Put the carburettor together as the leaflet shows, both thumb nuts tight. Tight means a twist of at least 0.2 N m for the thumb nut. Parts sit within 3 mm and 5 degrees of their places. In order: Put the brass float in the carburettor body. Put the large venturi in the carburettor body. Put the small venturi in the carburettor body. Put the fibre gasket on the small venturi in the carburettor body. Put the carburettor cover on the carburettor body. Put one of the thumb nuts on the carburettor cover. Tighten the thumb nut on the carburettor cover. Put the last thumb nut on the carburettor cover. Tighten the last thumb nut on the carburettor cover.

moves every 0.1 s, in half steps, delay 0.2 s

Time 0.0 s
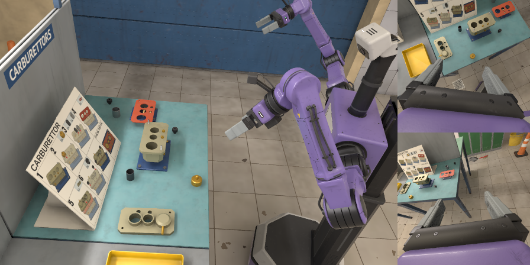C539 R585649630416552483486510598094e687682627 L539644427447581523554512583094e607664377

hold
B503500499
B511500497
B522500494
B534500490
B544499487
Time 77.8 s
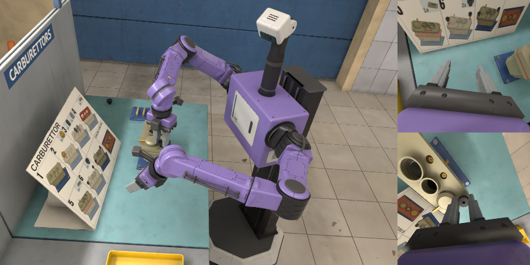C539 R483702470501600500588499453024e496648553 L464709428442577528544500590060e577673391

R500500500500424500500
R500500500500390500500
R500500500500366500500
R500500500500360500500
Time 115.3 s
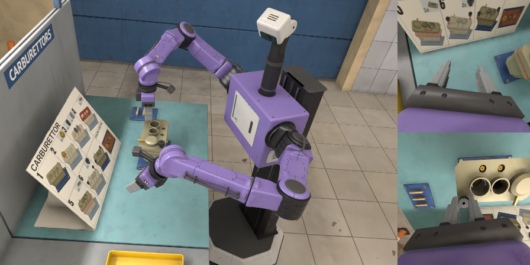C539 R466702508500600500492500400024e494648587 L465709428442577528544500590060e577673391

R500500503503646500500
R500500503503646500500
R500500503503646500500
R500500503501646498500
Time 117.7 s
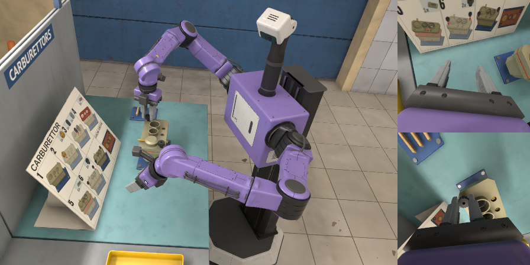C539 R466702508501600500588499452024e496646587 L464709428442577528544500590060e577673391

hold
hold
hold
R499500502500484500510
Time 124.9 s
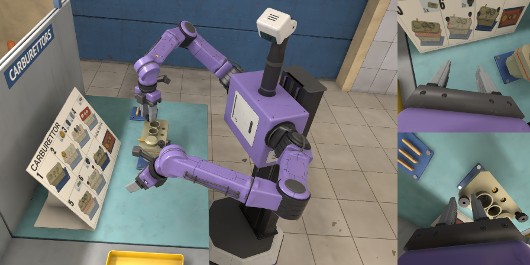C539 R466702508501600499583499445033e495646587 L464709429442577528544500590060e577673391

R502500501500366500500
R500500500500358500500
R500500500499356502500
R498498499499356502500
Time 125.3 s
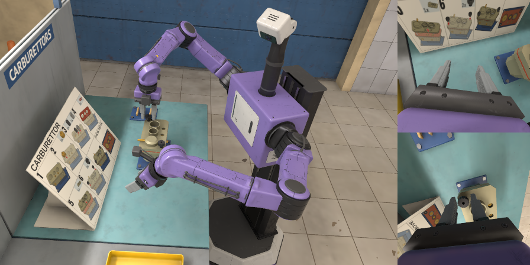C539 R466702508501600500599499512033e495647587 L464709428442577528544500590060e577673391

R500498500499358502500
R500498500500358500500
R500500500500356500500
R500500500500356500500
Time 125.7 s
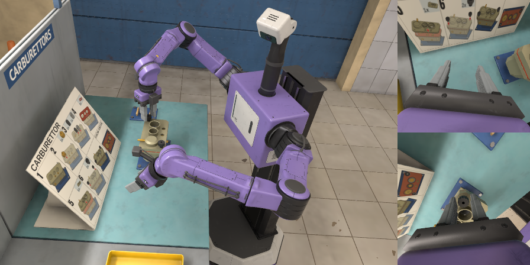C539 R466702508500600500556500583033e495647587 L464709428442577528544500590060e577673391

R500500500498356499500
R500500500498358499500
R500500500498358499500
R500500500499356502500
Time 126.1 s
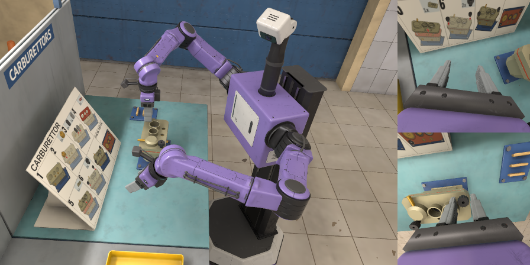C539 R466702508501600500473500596033e495647587 L464709428442577528544500590060e577673391

R502500501499356502500
R502500501499356502500
R502500501500358500500
R500500500500356500500
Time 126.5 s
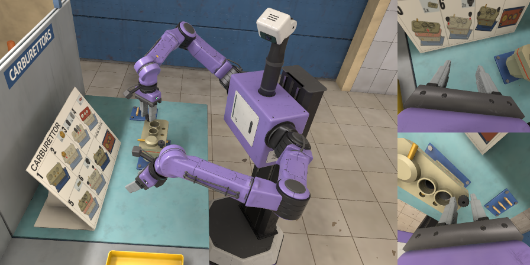C539 R466702508500600500410500543033e495647587 L464709428442577528544500590060e577673391

R500500500500356500500
R500500500498356499500
R500500500498358499500
R500500500500358500500
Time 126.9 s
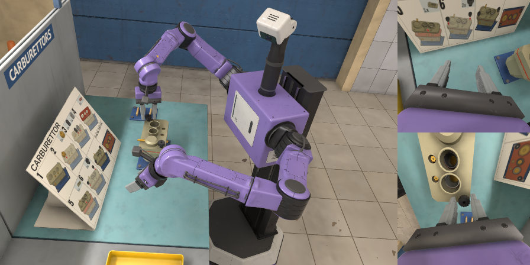C539 R466702508500600500409500459033e495648587 L464709428442577528544500590060e577673391

R499500502500358500500
R500500500500356500500
R500500500500356500500
R500500500500360500500
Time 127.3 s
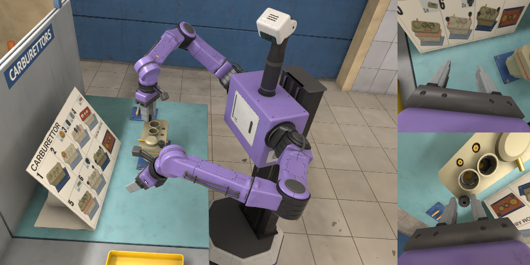C539 R466702508500600500470500404033e494648587 L464709428442577528544500590060e577673391

R502500501500382500500
R502500501500410500480
R500500500500456500500
R500500500500500500500
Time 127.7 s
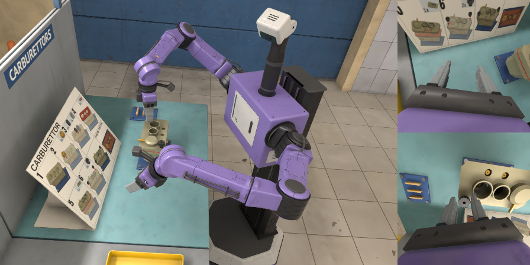C539 R466702508501600500542500409025e494648587 L464709428442577528544500590060e577673391

R499500502500558500500
R499500502500604500500
R499500502500634500500
R499500502500644500500
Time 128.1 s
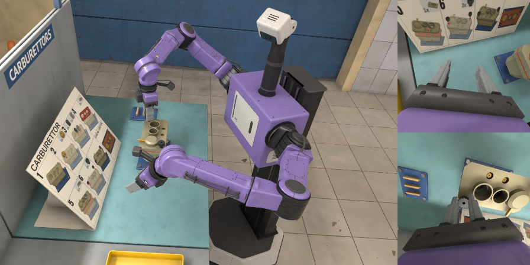C539 R466702508501600500524500403024e494648587 L465709428442577528544500590060e577673391

R499500502501646498500
R499500502501646498500
R498500503501646498500
R499500504503646500500
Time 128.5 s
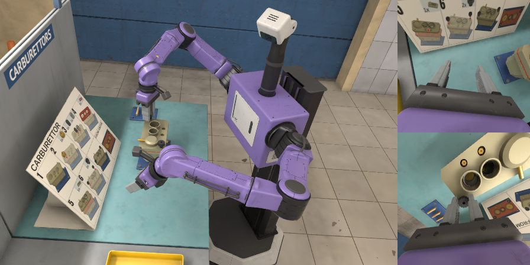C539 R466702508501600499442500418024e494648587 L465709428442577528544500590060e577673391

R499500504503646500500
R499500504503646500500
R499498504503646500500
R501498506501646498500
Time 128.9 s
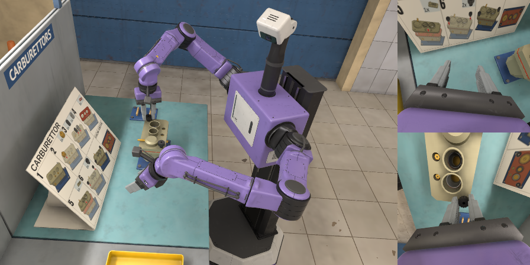C539 R466702507500600499400500491024e494648587 L464709428442577528544500590060e577673391

R502498504501646498500
R502500504503646500500
R502500504503646500500e505490496
R502500504503646500500
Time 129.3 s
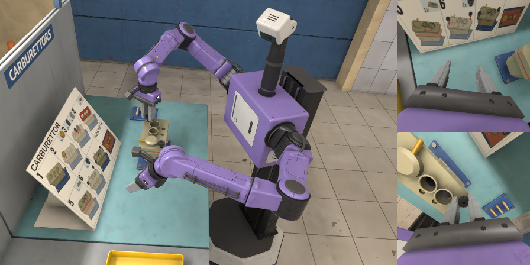C539 R466702508501600499429501570024e494648587 L464709428442577528544500590060e577673391

R502498504503646500500
R502498504503646500500
R503500502503648500500
R503500502503648500500
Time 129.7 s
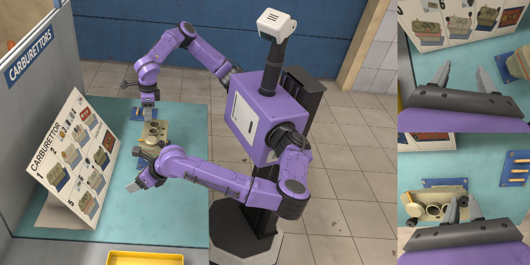C539 R466702508501600499507501600024e495647587 L464709428442577528544500590060e577673391

R503498502503646500500
R503498502501644498500
R502498501501644498500
R502498501501644498500
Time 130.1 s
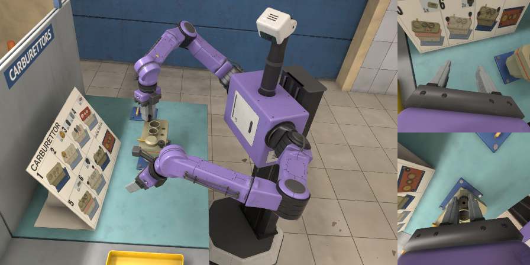C539 R466702508500600499581501559024e495646587 L464709428442577528544500590060e577673391

R502498501501644498500
R502498501501642498500
R502498501501620498500
R502498501501594498500
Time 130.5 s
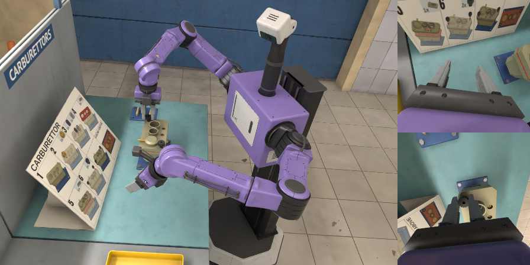C539 R466702508500600500597500477024e496646587 L464709428442577528544500590060e577673391

R500498500500556500500
hold
hold
hold
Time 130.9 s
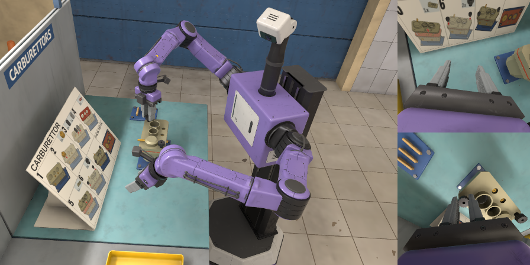C539 R466702508501600500579499439024e496646587 L464709428442577528544500590060e577673391

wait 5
R500498500500484500510
R500498500500464500509
R500498500500424500500
R500500500500388500500
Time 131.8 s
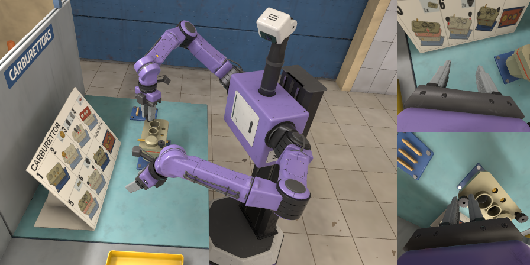C539 R466702508501600500583499445033e496646587 L464709428442577528544500590060e577673391

R500500500500362500500
R500500500499354502500
R500500500499354502500
R500500500499354502500
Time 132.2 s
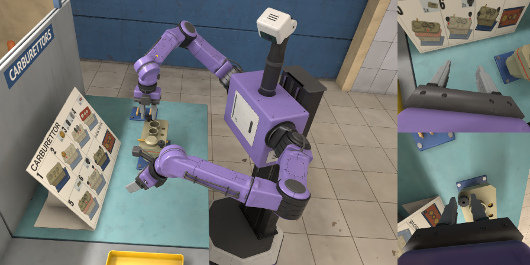C539 R466702508501600500599499514033e495646587 L464709428442577528544500590060e577673391

R499500502500354500500
R500500500500352500500
R500500500500352500500
R500500500500352500500
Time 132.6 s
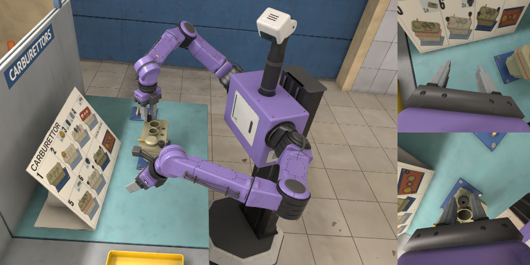C539 R466702508501600500552500585033e495647587 L464709428442577528544500590060e577673391

R502500501498354499500
R500498500498354499500
R500498500498354499500
R500498500499352502500
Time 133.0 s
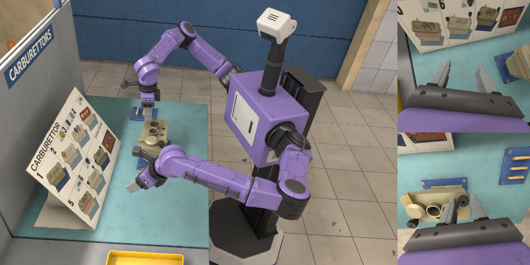C539 R466702508501600500468500595033e495647587 L464709428442577528544500590060e577673391

R500500500499352502500
R502500501499352502500
R500500500498354499500
R500500500498354499500
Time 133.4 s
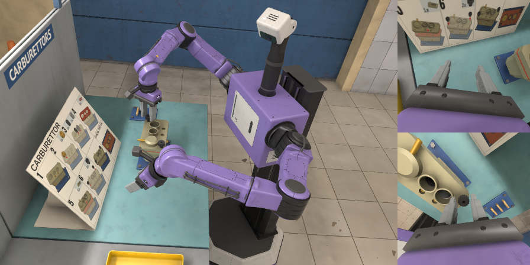C539 R466702508500600500406500535033e495647587 L464709428442577528544500590060e577673391

R500500500500354500500
R500500500500352500500
R500500500500352500500
R500500500500356500500
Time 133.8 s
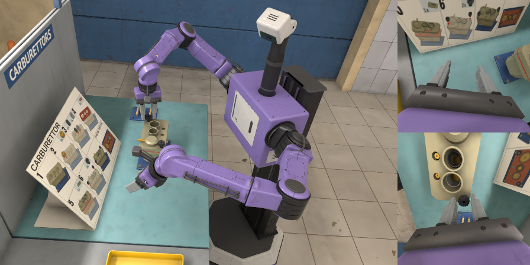C539 R466702508500600500413500450033e495647587 L464709428442577528544500590060e577673391

R500500500500378500500
R499500502500410500480
R500500500500456500500
R502500501500502500500
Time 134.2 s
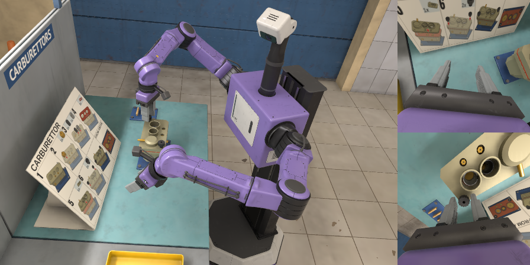C539 R466702508500600500471500404026e495647587 L464709428442577528544500590060e577673391

R502500501500558500500
R502500501501606498500
R502500501500636500500
R502500501500648500500
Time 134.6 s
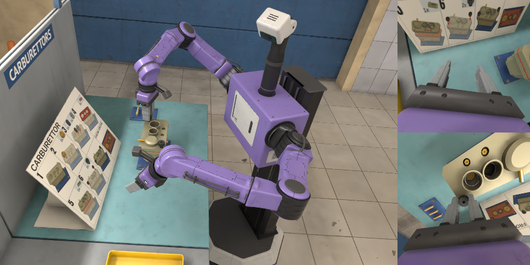C539 R466702508500600500452500412024e494647587 L464709428442577528544500590060e577673391

R502500501501648498500
R502500501501650498500
R502500501501648498500
R500500503501650498500
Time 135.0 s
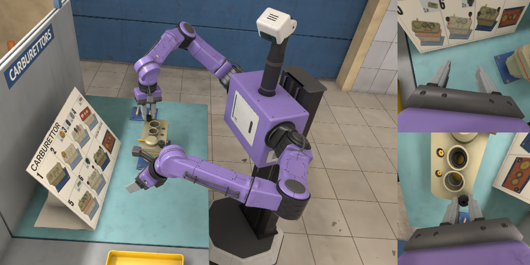C539 R466702508500600500402500482024e495647587 L464709428442577528544500590060e577673391

R500500503501648498500
R500500503501650498500
R500500503501648498500
R500500503501650498500
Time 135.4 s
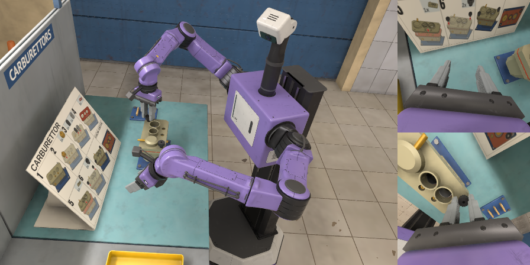C539 R466702508500600500424500565024e495647587 L465709428442577528544500590060e577673391

R500498503500650500500
R500498503500650500500
R500498503500648500500
R500498503501648498500e505492496
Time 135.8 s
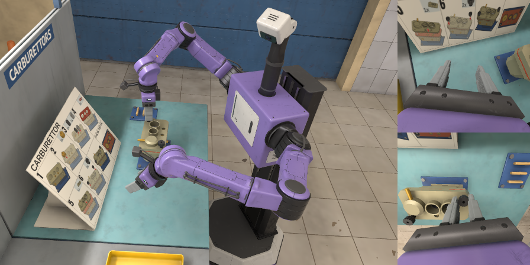C539 R466702508500600500503500600024e495647587 L464709428442577528544500590060e577673391

R500498503501648498500
R500498503503650500500
R500498503503650500500
R500498503503650500500
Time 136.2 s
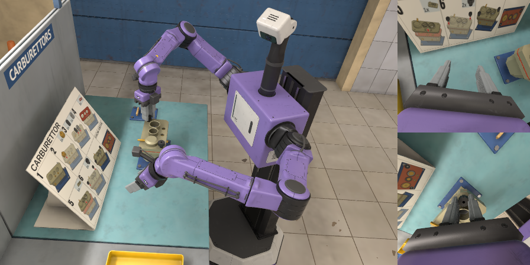C539 R466702508501600499579500561024e495646587 L464709428442577528544500590060e577673391

R500498503501650498500
R502498501501646498500
R500498500500624500500
R500498500500596500500
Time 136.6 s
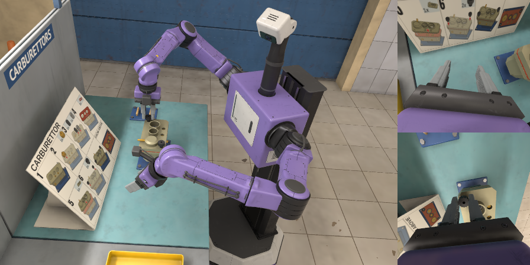C539 R466702508501600500598499478025e496646587 L464709429442577528544500590060e577673391

R500500500500558500500
hold
hold
hold
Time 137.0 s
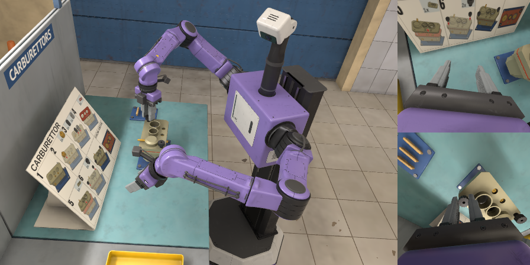C539 R466702508500600500579500439024e496646587 L465709428442577528544500590060e577673391

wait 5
R497502500500486500510
R497502500500468500509
R500502500500440500500
R502500501500418500500
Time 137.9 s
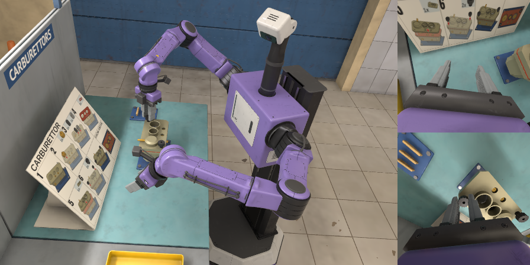C539 R466702508500600500581500442034e496646587 L465709428442577528544500590060e577673391

R502500501500404500500
R502500501500402500500
R500500500500410500500
R500500500500426500480
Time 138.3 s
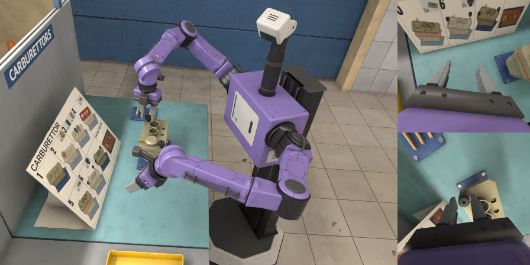C539 R466702508500600500599500486033e495646587 L464709428442577528544500590060e577673391

R500500500500460500500
R500500500500500500500
R500500500500546500500
R500500500500580500500
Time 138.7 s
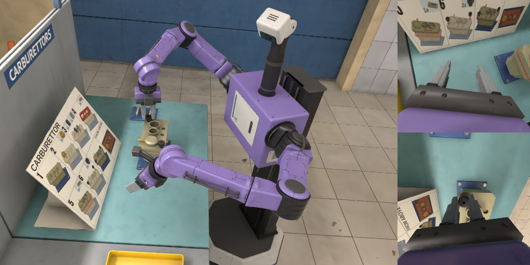C539 R466702508500600500597500524024e495646587 L464709428442577528544500590060e577673391

R500500500500602500500
R500500500500608500500
R500500500500600500500
R500500500500584500500
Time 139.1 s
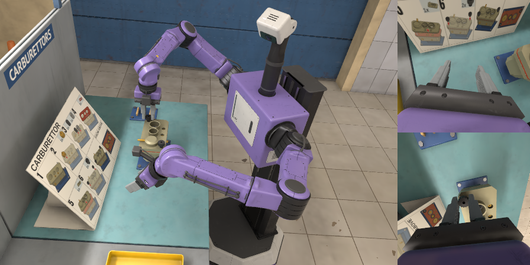C539 R466702508500600500598500480025e495646587 L465709428442577528544500590060e577673391

R500500500500554500500
hold
R499500502500508500500
hold
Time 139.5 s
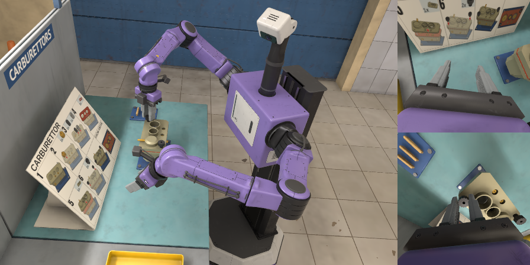C539 R466702508500600500579500439025e496646587 L465709428442577528544500590060e577673391

hold
R500500500500502500510
hold
R500500500
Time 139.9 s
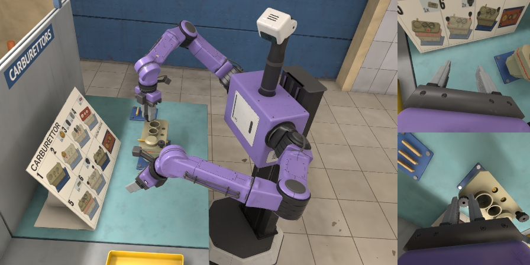C539 R466702508500600500578500438034e496646587 L465709428442577528544500590060e577673391

hold
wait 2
R500496500500494500500
R500488500500486500500
R500476500500474500500
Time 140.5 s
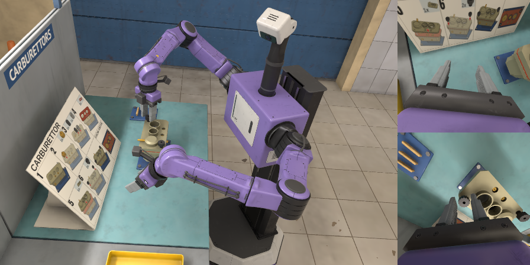C539 R466702508500600500578499438034e496646587 L464709428442577528544500590060e577673391

R500464500500462500500
R511454520508452496526
R528446554520450492500
R543450589532450489500
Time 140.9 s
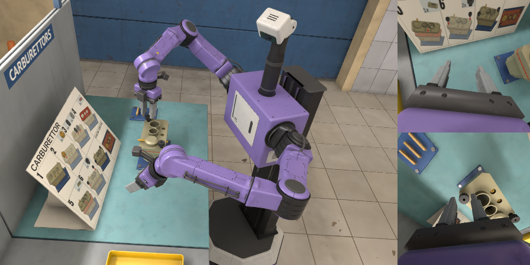C539 R466697509501600500589499455042e497644586 L464709428442577528544500590060e577673391

R554458611540452489500
R552474617541454490500
R545488610539460493500
R534498590532468496500
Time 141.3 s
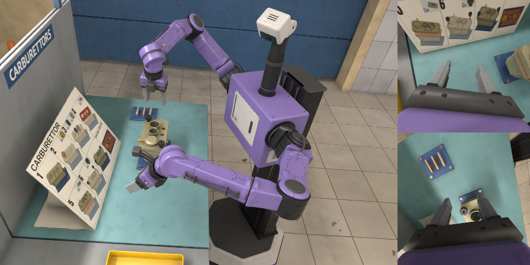C539 R474690525503598521599500483060e505637591 L465709428442577528544500590060e577673391

R525502569524476497500
R515502545516484499500
R508502523510492500500
hold
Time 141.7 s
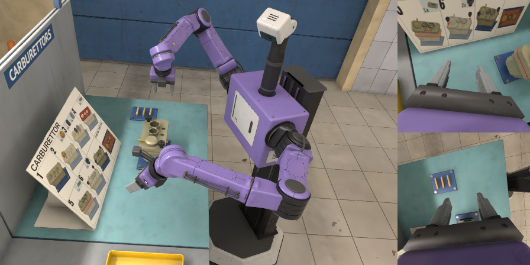C539 R479689538500593536600500500060e511634596 L465709428442577528544500590060e577673391

R502500501
hold
hold
hold
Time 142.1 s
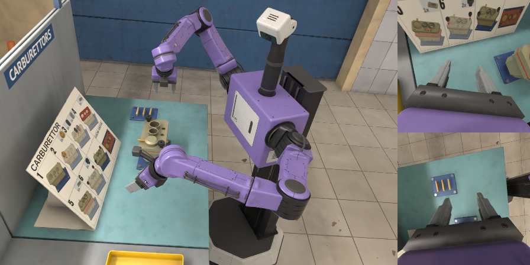C539 R480689539500593538600500501060e511633596 L464709428442577528544500590060e577673391

hold
hold
hold
hold
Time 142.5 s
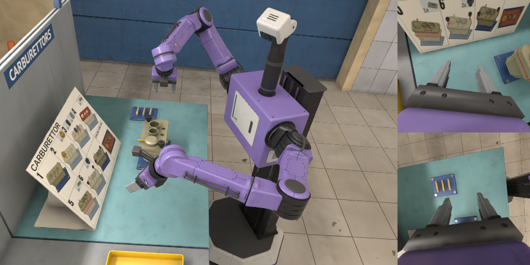C539 R480689539500593538600500501060e511633596 L464709428442577528544500590060e577673391

hold
hold
hold
hold
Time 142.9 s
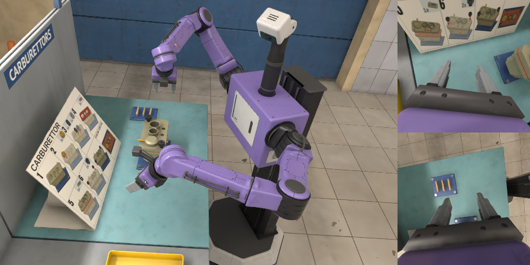C539 R480689539500593538600500501060e511633596 L464709428442577528544500590060e577673391

done
